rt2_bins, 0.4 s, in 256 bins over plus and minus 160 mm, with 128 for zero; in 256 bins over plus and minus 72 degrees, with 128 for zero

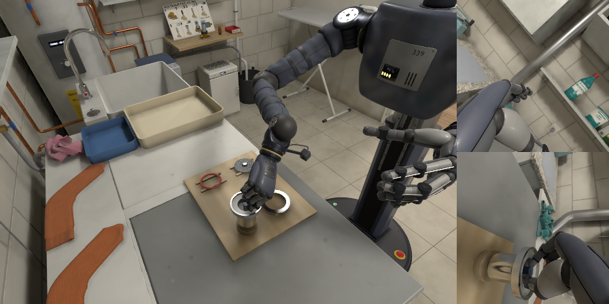R 648 -31 120, 53 -31 -79, 52 86 1, 6, tips 15 32 124, 16 61 125, 7 45 62, -10 42 56, -22 42 51. L 571 212 418, 72 -70 -2, -70 -72 -4, 96, tips 15 12 123, 21 -106 124, 4 -106 125, -13 -107 122, -28 -104 102. Base. Camera 904 351 684, -38 -67 -64, -84 54 -8

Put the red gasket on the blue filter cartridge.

0 128 125 145 128 128 128 239 128 128 128 128 128 128 128 128 130 128 128 129 128 127 129 128 128 128 128 128 128 0 128 128 128 128 128 128 128 128 128 128 128 128 128 128 128 128 128 128
